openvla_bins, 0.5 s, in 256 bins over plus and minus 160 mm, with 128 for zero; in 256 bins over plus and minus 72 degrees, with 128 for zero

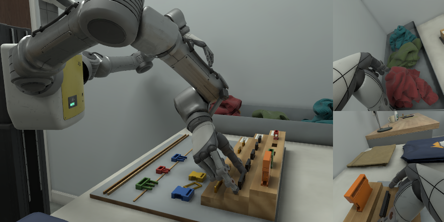R 158 144 607, 65 74 -15, -46 22 -86, 50, tips 11 6 134, 16 98 135, 7 47 80, -10 44 71. L 143 -219 1290, 0 98 19, -100 -1 3, 104, tips 9 10 133, 25 -112 135, 6 -113 135, -11 -113 131. Base. Camera 329, 0 -98 -19

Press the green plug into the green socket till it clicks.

104 93 129 127 145 146 117 128 128 128 128 125 128 128 128 128 128 128 128 127 128 128 128 128 128 255 128 128 128 128 128 128 128 128 128 128 128 128 128 128 128
